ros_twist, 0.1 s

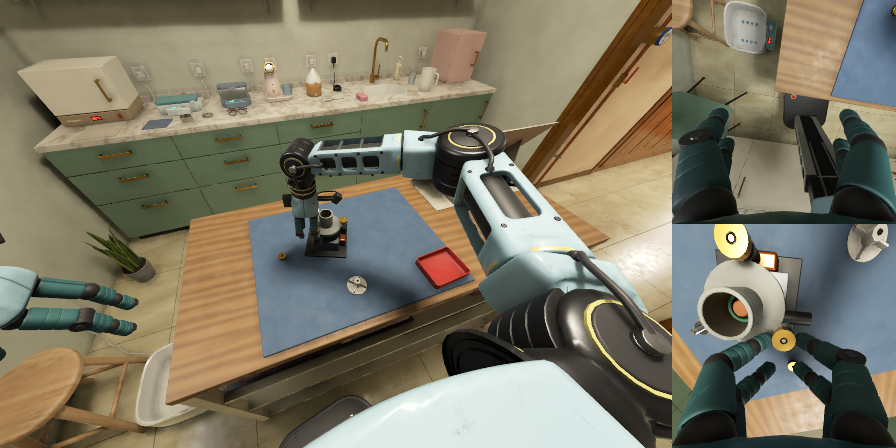R 532 -170 116, 1 0 -100, -90 43 0, 22, tips 19 -19 131, 19 19 131, -19 18 131, -19 -18 131. L 352 213 296, 0 0 -100, 0 -100 0, 112, tips 19 66 131, 19 -66 131, -19 -66 131, -19 66 131. Base. Head -28 47. Camera 124 -37 585, 60 -33 -73, -47 -88 0

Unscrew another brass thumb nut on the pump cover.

right_twist: {linear: {x: -0.005, y: 0.003, z: 0.000}, angular: {x: 0.00, y: 0.00, z: 0.24}}
right_gripper: {position: 0.021}
right_thumb: {thumb_x: 0.000, thumb_y: 0.000, thumb_z: 0.000}
right_index: {index_x: 0.000, index_y: 0.000, index_z: 0.000}
right_middle: {middle_x: 0.000, middle_y: 0.000, middle_z: 0.000}
right_ring: {ring_x: 0.000, ring_y: 0.000, ring_z: 0.000}
left_twist: {linear: {x: 0.000, y: 0.000, z: 0.000}, angular: {x: 0.00, y: 0.00, z: 0.00}}
left_gripper: {position: 0.112}
left_thumb: {thumb_x: 0.000, thumb_y: 0.000, thumb_z: 0.000}
left_index: {index_x: 0.000, index_y: 0.000, index_z: 0.000}
left_middle: {middle_x: 0.000, middle_y: 0.000, middle_z: 0.000}
left_ring: {ring_x: 0.000, ring_y: 0.000, ring_z: 0.000}
cmd_vel: {linear: {x: 0.000, y: 0.000}, angular: {z: 0.00}}
head: {pan: 0.00, tilt: 0.00}
